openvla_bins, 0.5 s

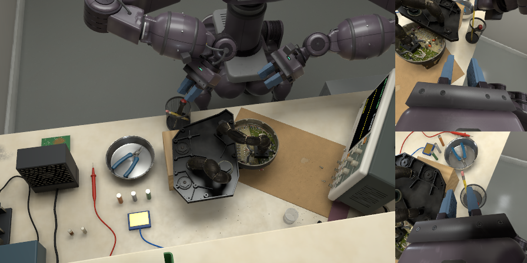R -32 -112 1192, -61 75 27, -64 -66 39, 24. L 206 -160 1214, -82 55 18, -42 -78 47, 30. Camera 1138, 3 -52 -85

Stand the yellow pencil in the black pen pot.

137 98 70 128 128 128 65 128 128 128 128 128 128 82
